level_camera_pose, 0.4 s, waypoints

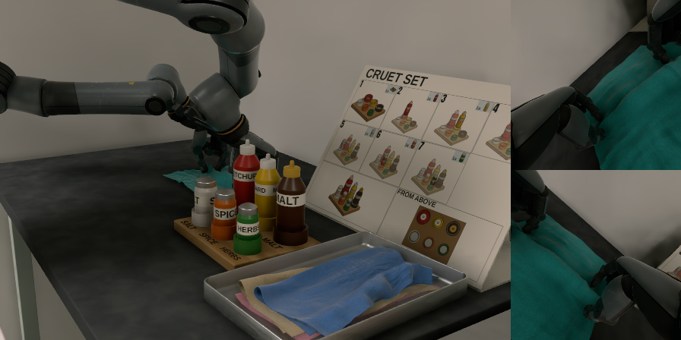R -2 373 1137, -1 100 -1, 81 1 58, 21, tips 17 20 124, 26 71 125, 6 44 75, -13 40 66. L -100 373 1306, -1 100 1, -89 0 -47, 4, tips 17 -32 123, 25 -62 124, 6 -44 70, -13 -41 62. Base. Camera 390, 0 28 96, 100 -1 0
R500593534499600499581501558021t500500500i500500500m500500500r500500500 L475593576499600501411500453004t500500500i500500500m500500500r500500500 B500500500

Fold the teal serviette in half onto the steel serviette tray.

R500594534499600499581501558022t500501500i501505501 L475594576499600501411500453023t500511501i501485500m500500505r500501505
